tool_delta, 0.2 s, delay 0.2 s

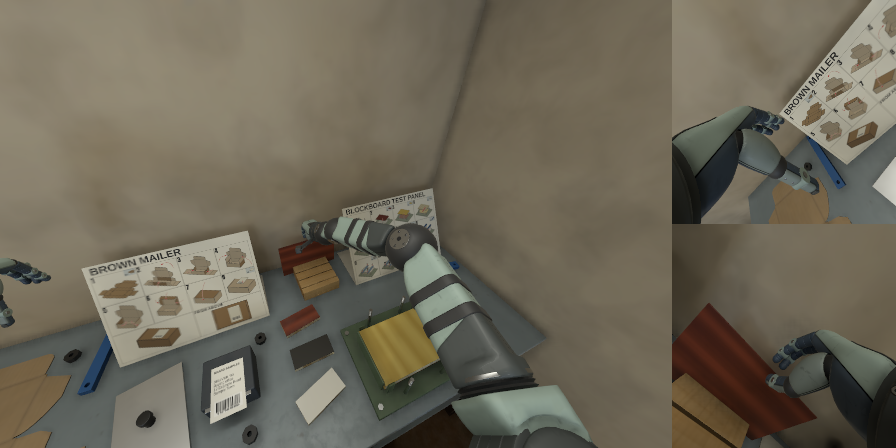R -104 550 634, -14 94 30, -41 -34 85, 16, tips 13 25 104, 20 54 106, 6 54 105, -8 34 55. L -573 360 247, 0 100 0, 38 0 -93, 81, tips 13 10 103, 18 -89 104, 3 -89 105, -11 -90 102. Base. Head -22 37. Camera 718, 0 61 80, 100 0 0

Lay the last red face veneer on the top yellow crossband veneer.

R500492519500500500499t500500500i500500500r500500499 L500500500500500500500 B500500500
